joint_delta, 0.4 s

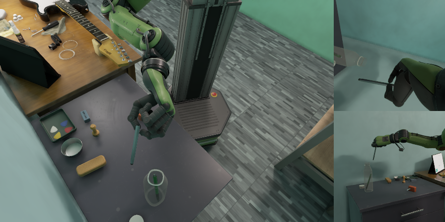R joints 1 55 113 -44 -16, 566 -467 322, 54 -77 -34, 84 53 13, 0, tips 17 36 107, 19 54 108, 7 44 67, -10 42 59. Torso joints 708. Camera 782 -480 710, -55 19 -82, 25 97 6

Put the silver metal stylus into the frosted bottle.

R542451426684301500t500504498i501496498m500501499r500501499
